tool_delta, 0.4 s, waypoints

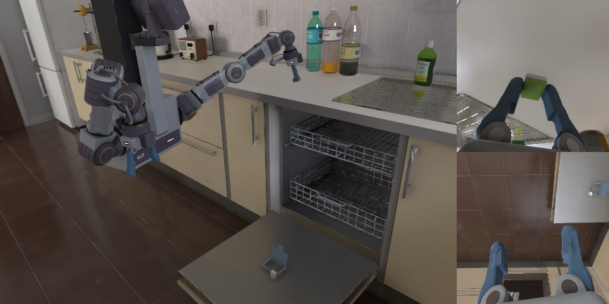R -246 388 771, 0 100 0, 55 0 84, 72. L 282 372 1522, 25 97 -4, 19 -1 98, 25. Base. Camera 1316, -3 43 90, 100 7 0

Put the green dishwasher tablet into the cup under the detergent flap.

R500499500500500500500 L500500500501499500496 B585442400
